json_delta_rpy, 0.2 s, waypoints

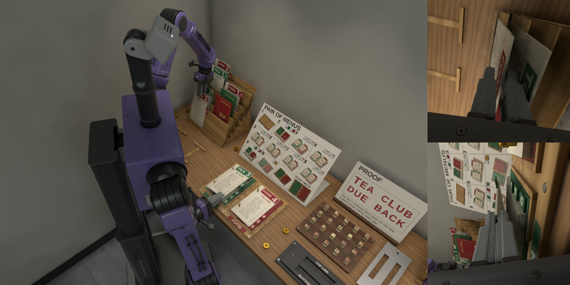R 285 -12 43, 89 46 0, 8 -16 -98, 2. L 325 536 202, -17 -9 -98, 87 46 -20, 13. Base. Camera 67 -757 1177, 17 68 -72, 97 -24 0

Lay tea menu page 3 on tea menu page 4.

{"right": {"position": {"x": -0.3, "y": -0.2, "z": 0.2}, "grip": 0.00}, "left": {"position": {"x": 0.0, "y": -0.2, "z": -0.1}, "rotation": {"roll": 0.1, "pitch": -0.1, "yaw": 0.0}}}
